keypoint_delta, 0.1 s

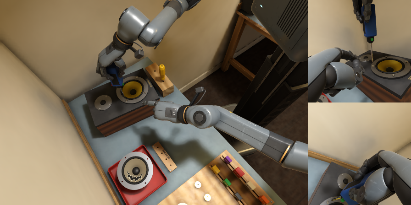R -194 568 439, -1 100 0, -98 -1 -22, 25, tips 22 31 123, 25 65 124, 6 81 125, -15 77 121. L -38 691 354, -28 84 46, 95 30 2, 0, tips 35 -78 94, 30 -110 121, 6 -40 65, -13 -38 59. Base. Camera 928, -7 87 48, 100 9 0

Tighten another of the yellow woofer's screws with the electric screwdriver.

R508498485486500496516501505t498528488i499490497m499484496r500496499 L500500501t500500500i500499499m500500500r500500500 B500500500
